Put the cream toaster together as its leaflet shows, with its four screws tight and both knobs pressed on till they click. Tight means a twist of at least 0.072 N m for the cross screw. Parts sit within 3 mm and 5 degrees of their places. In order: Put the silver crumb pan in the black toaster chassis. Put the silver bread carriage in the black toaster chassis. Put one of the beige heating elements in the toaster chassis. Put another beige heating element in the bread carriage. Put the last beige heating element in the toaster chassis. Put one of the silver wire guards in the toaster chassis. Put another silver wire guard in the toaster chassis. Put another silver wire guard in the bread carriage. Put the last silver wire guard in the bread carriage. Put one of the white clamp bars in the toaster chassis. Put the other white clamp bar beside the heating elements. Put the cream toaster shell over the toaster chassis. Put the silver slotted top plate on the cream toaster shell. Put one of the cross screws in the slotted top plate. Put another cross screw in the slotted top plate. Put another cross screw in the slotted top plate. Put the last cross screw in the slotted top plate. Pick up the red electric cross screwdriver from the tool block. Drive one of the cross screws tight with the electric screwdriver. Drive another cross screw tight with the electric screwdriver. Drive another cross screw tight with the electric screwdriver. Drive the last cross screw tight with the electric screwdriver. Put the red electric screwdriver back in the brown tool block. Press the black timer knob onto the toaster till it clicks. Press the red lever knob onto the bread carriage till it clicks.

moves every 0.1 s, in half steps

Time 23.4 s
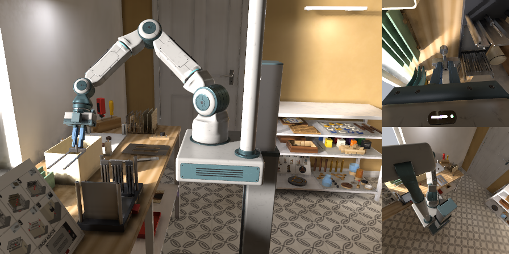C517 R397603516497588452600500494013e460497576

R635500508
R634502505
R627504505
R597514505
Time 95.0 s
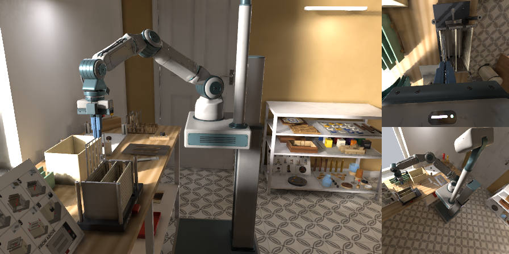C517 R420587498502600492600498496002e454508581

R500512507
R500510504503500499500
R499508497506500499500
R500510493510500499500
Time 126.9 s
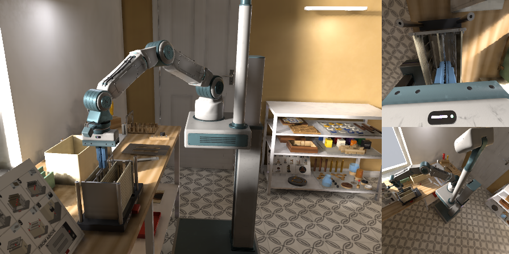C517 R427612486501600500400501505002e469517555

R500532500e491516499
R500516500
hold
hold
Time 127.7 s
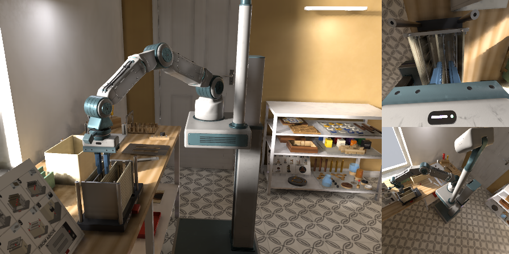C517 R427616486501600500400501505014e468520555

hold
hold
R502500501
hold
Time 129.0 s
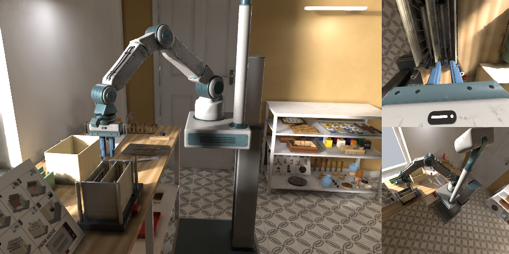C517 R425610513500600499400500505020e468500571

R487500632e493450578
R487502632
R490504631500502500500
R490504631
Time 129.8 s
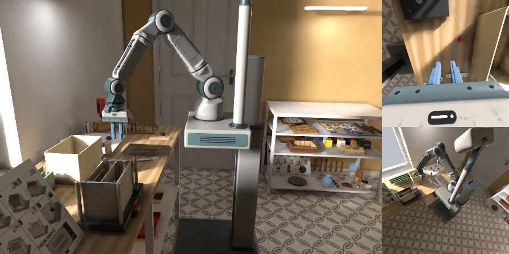C517 R420611566500600499400500506020e467485601

R487506632
R490506631
R488506630
R487506632
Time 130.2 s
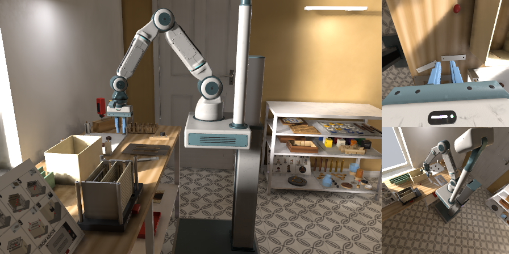C517 R418612593500600499400500505020e467483614

R487506632e496500573
R488506630e498502574
R488506630e499506573
R487506632
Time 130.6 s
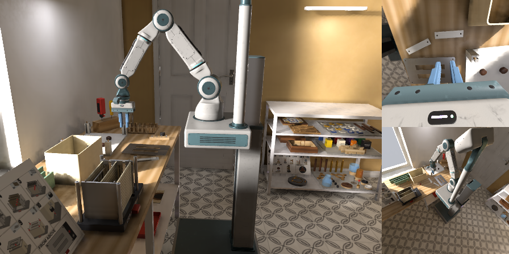C517 R415614620500600499400500505020e466483629

R489506633500502500500
R489506633
R487504632
R488506630e502520572
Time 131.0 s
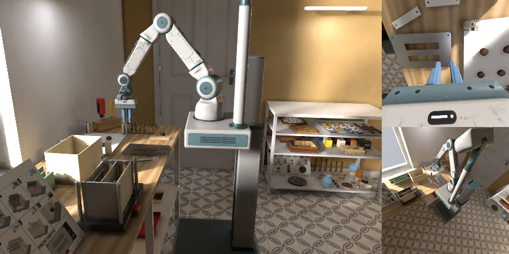C517 R412615647500600499400500506020e467486644

R488506630e502524572
R488506630e503528570
R488506630e502532568
R488506630e503536566
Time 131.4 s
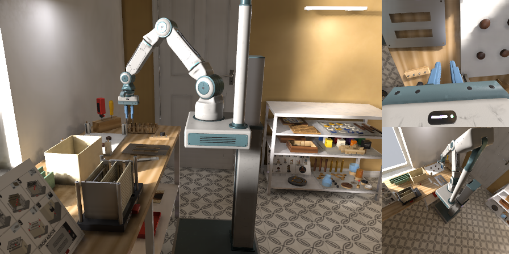C517 R410616673500600499400500506020e467492658

R487506632e501540565
R487506632e501544565
R488506630e501548565
R488506630e501554562
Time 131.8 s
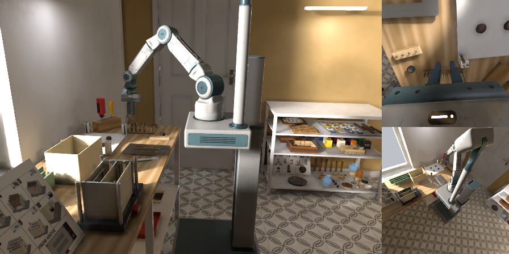C517 R408617700500600499400500506020e468501672

R487506629e499560561
R487506629e497566557
R488506623e496572554
R492506602e496564543
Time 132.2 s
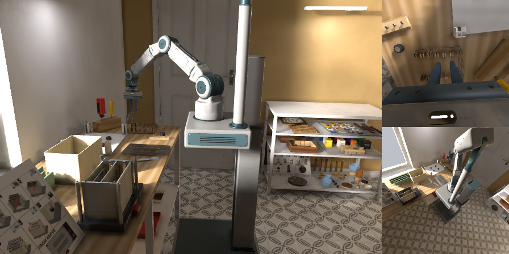C517 R405619727500600498400500506020e467514684

R494504572502502501500e495550530
R497500538e495528516
Re498510506
hold
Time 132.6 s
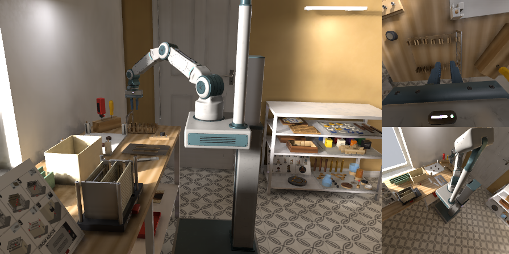C517 R404619737499600499400499507020e467521688

hold
R477506502
R456512503
R442520501
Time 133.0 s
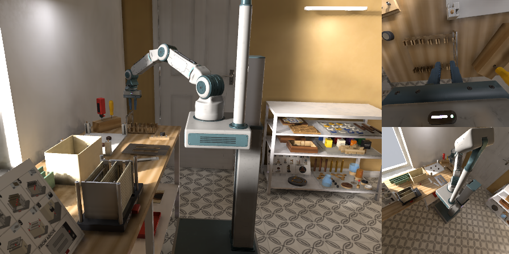C517 R400620737499600499400499507020e464525688

R448524503
R467532503
R487534501
R497524501
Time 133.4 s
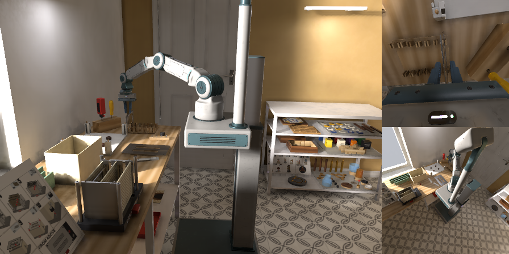C517 R393626737499600499400499507020e459536688

hold
hold
R503500499501500498480
hold
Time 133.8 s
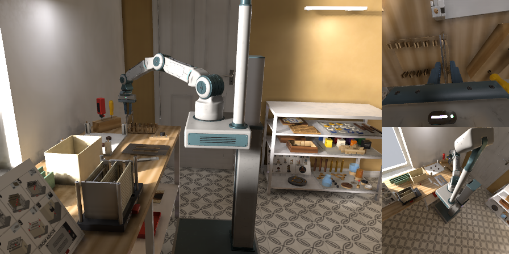C517 R393628737499600499400499507008e458537688

hold
hold
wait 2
R500476500
R500450500
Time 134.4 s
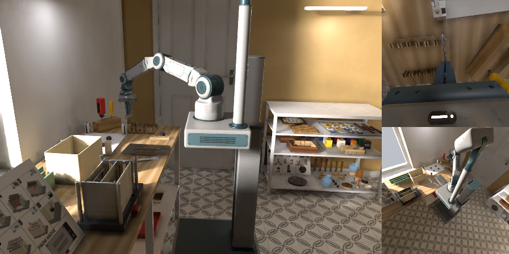C517 R393625737500600499400500507002e459536687

R500428500
R502422494
R503414473
R509416442
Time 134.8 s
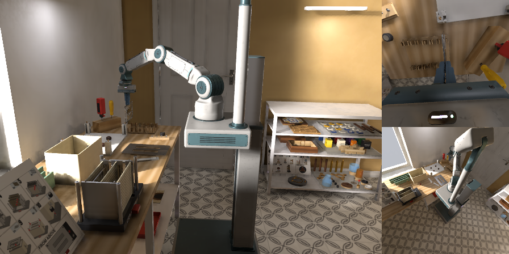C517 R393609734500600500400500507002e461525685

R515438405e530392457
R519466381
R521482371
R520484368500498500500
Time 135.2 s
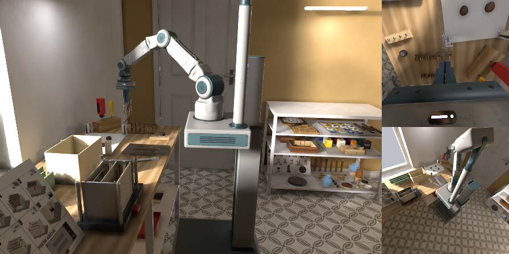C517 R397602710500600500400500507002e466504674

R523484367
R523484367500500500500
R522484369e520444435
R520482368501500498500e521450437
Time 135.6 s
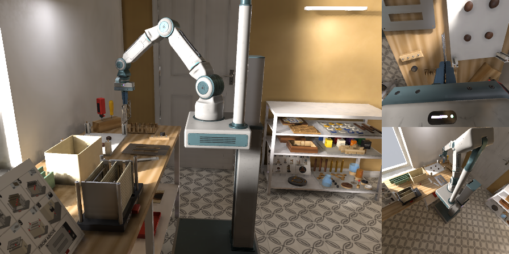C517 R402598683499600501400499507002e470490660

R520482368
R520484368
R522484369500500500500
R522484369
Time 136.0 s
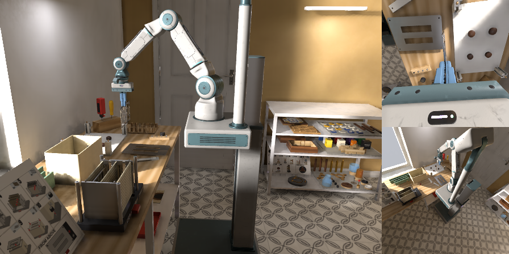C517 R406595656500600502400500507002e474482647

R522484369
R520484368501500498500
R520484368e516482449
R522484369
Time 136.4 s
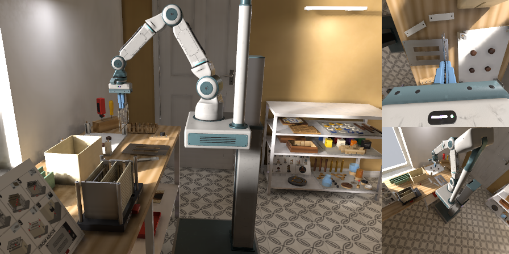C517 R410592629501600503400500507002e477477634

R522484372500498500500
R521484371
R520484368502500501500
R520484368
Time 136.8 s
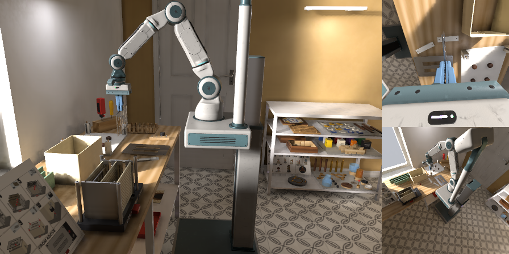C517 R414589603500600504400500506002e480475624

R520482368
R522482369501500498500
R522484369e489508458
R520484368
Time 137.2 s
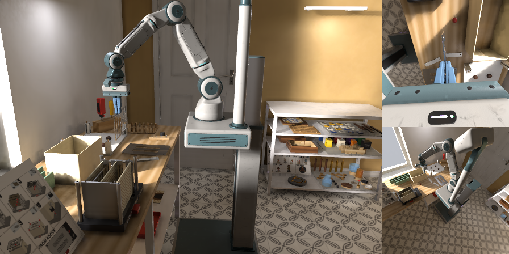C517 R419585576501600505400501506002e479475614

R519484370
R522484369500498500500
R522486369
R522486369
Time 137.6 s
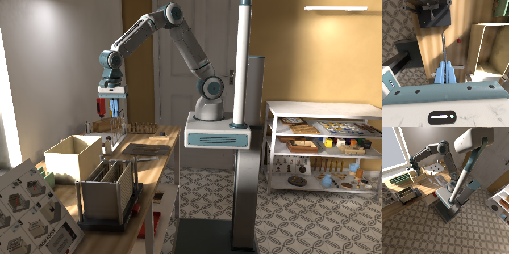C517 R423582549501600505400501506002e476479603

R522490369502500501500
R520494368e477538431
R520498368e477546428
R520498368e480552423
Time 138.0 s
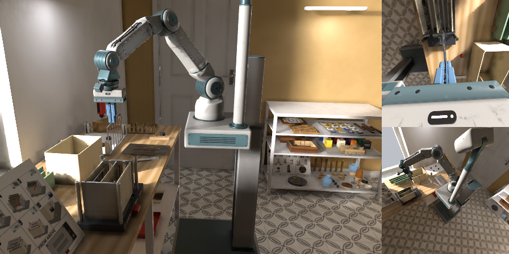C517 R427581522501600506400501506002e472486588

R523498367500500500500
R523498367
R521500371
R518502379
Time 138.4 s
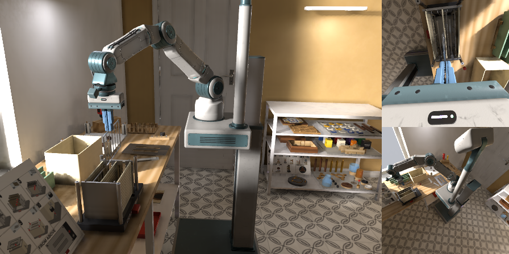C517 R432581495502600507400501506002e470499570

R514514407
R510524440
R504520474
R500506493500500500500
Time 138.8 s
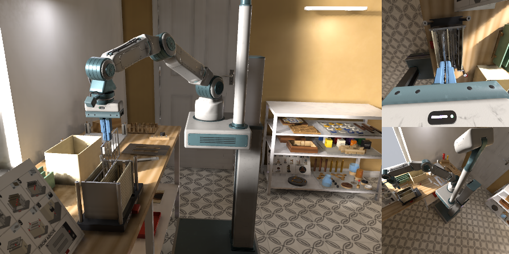C517 R433585484501600507400501506002e471511559

hold
R500498500
R502500501
R502506501
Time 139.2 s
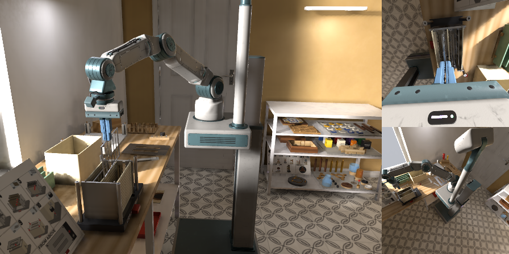C517 R433585484502600507400501505002e471511558

R500512500
R500516500
R500516500
R499514497
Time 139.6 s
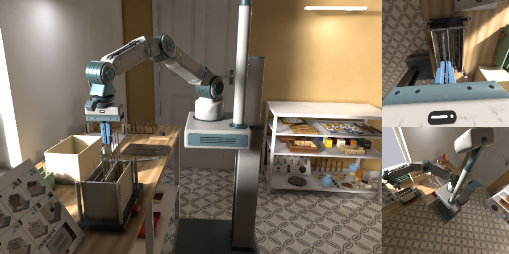C517 R433588484502600507400501506002e470512558

R499512494
R499510497497500501500
R501510503494500501500
R502508508490500501500
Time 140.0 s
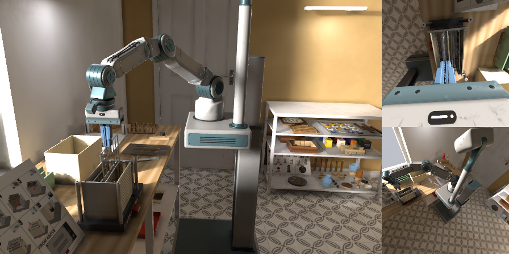C517 R433590484501600505400501506002e470512558

R502510508490500501500
R500510507493500500500
R501512506
R500510504
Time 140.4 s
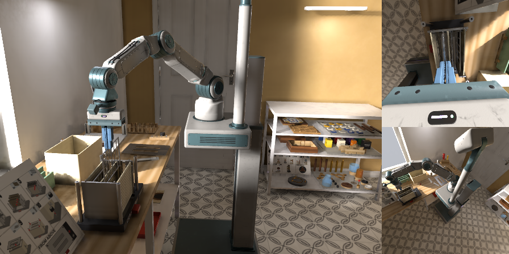C517 R434593485501600500400501505002e469509561

R499508502
hold
hold
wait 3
R501498503
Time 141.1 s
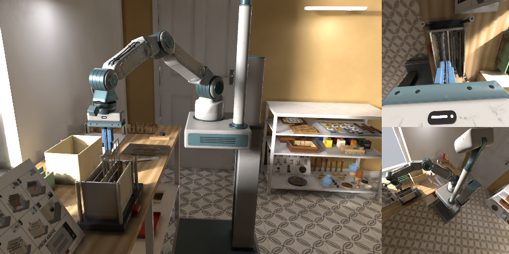C517 R433593485501600500400501505002e469509561

hold
hold
hold
R499520502e489508502
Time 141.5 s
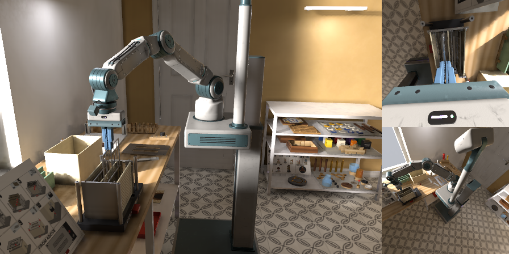C517 R433593485501600500400501505002e469508562

R499542502
R499566502
R500574500
R502572501
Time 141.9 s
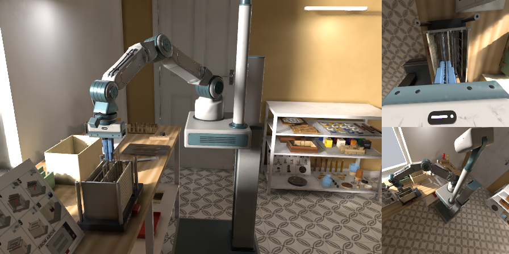C517 R433605486501600500400501506002e467513560

R502562501
R502544501
R500530500500500500500
R500516500
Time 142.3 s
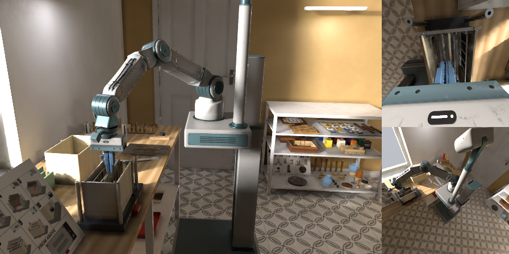C517 R434615486501600500400501505002e466517558

hold
hold
hold
R499498502500500500515
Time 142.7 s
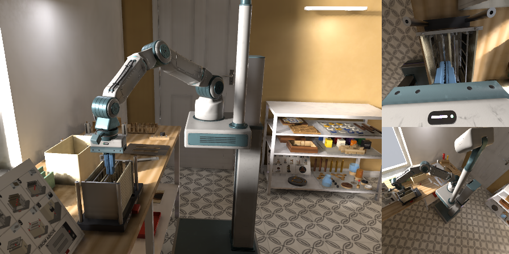C517 R433616486501600500400501505003e465518558

R499498502500500500512
hold
R502500501
hold
hold
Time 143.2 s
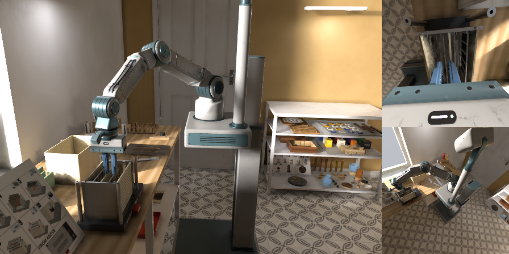C517 R434616486501600500400501505014e465518558

hold
R505484518500502500500
R514470542500502500532
R525466580500506500500e521416549
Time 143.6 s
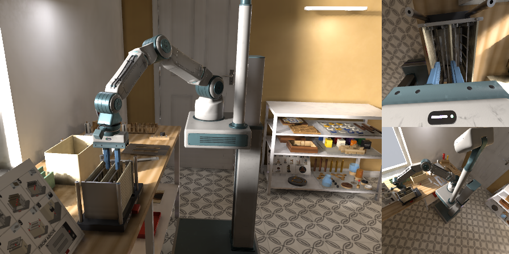C517 R435612491501600500400501506038e466513561

R536476611500508500500e541400555
R544486628500510500500e556398554
R544492632500510500500e552412557
R544502632501508498500e538428560
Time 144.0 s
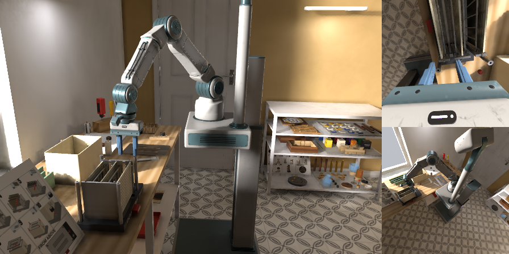C517 R443609513500600500401500513046e476493572

R542514631501508498500e533444552
R541534626501508498500e527460536
R540552620500510500500e514478523
R537562616500508500500e505490510
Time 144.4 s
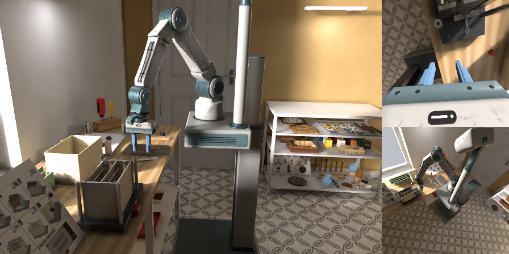C517 R452617542500600499402500520046e481484580

R535560612501508498500
R531548593501506498500
R523536569500506500500
R512520536
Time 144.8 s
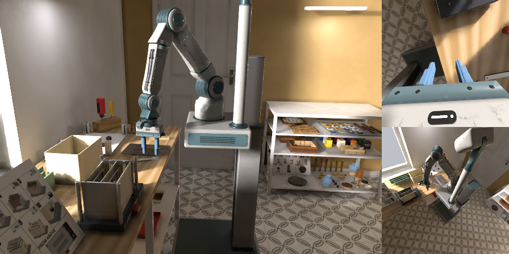C517 R458626559500600499403501524046e479485582

hold
R500500500
hold
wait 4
R501500498
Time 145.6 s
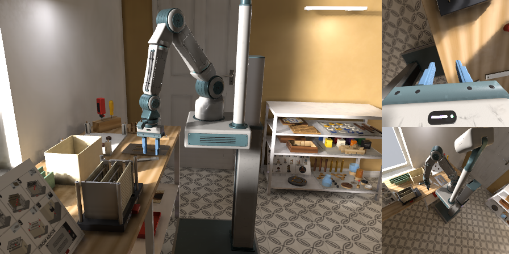C517 R458627560500600499403501524046e478485582

hold
R500500500
hold
B499500502
